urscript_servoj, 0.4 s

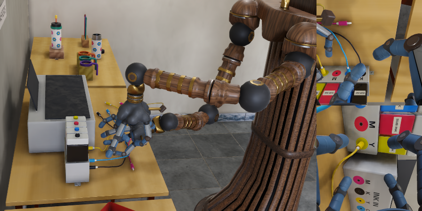R joints -27 22 -10 89 -50 -54 97, 855 79 89, 97 -9 -25, 11 -72 69, 100, tips 0 -61 178, 56 0 179, 0 58 179, -68 0 177. L joints 41 89 -89 80 88 -91 -11, 797 271 170, 0 0 -100, -63 78 0, 26, tips 0 23 163, 145 0 159, 0 -23 163, -144 0 160. Torso joints 341. Base. Camera 1212 1595 959, -33 -85 -41, -94 32 9
servoj([-0.4727, 0.3793, -0.1749, 1.5505, -0.8803, -0.9464, 1.6882]) # right
rq_move(124) # right
set_thumb([0.000, -0.061, 0.178]) # right
set_index([0.056, 0.000, 0.179]) # right
set_middle([0.000, 0.058, 0.179]) # right
set_ring([-0.068, 0.000, 0.177]) # right
servoj([0.7078, 1.5491, -1.5482, 1.4001, 1.5419, -1.5883, -0.1974]) # left
rq_move(221) # left
set_thumb([0.000, 0.023, 0.163]) # left
set_index([0.145, 0.000, 0.159]) # left
set_middle([0.000, -0.023, 0.163]) # left
set_ring([-0.144, 0.000, 0.160]) # left
set_torso([0.341])
set_base([0.000, 0.000, 0.0000])

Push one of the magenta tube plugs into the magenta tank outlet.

servoj([-0.3795, 0.2221, -0.1854, 1.8212, -0.5701, -0.8472, 1.3419]) # right
rq_move(131) # right
set_thumb([0.000, -0.058, 0.178]) # right
set_index([0.057, 0.000, 0.179]) # right
set_middle([0.000, 0.058, 0.178]) # right
set_ring([-0.056, 0.000, 0.179]) # right
servoj([0.7087, 1.5360, -1.5491, 1.3616, 1.5308, -1.5840, -0.1753]) # left
rq_move(222) # left
set_thumb([0.000, 0.022, 0.163]) # left
set_index([0.146, 0.000, 0.158]) # left
set_ring([-0.147, 0.000, 0.157]) # left
set_base([0.000, 0.000, 0.0003])
